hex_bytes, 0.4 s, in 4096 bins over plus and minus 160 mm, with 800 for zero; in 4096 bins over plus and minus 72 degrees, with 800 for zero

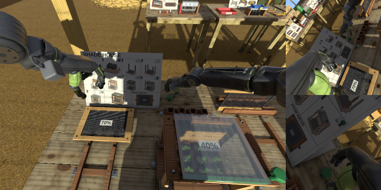R 161 548 508, 1 100 0, -47 0 88, 44, tips 15 18 124, 23 77 125, 6 76 126, -10 40 66, -21 39 60. L -161 292 288, -3 100 2, -62 0 -79, 44, tips 16 -17 124, 24 -76 125, 6 -76 125, -10 -40 66, -21 -39 60. Base. Head 2 48. Camera 610, 0 74 67, 100 0 0

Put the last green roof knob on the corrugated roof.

7FD8239377F88037FF8AA8008008008008008008008008008008008008008008007FB7FD8028008008008A8800800800800800800800800800800800800800800800800800800800800
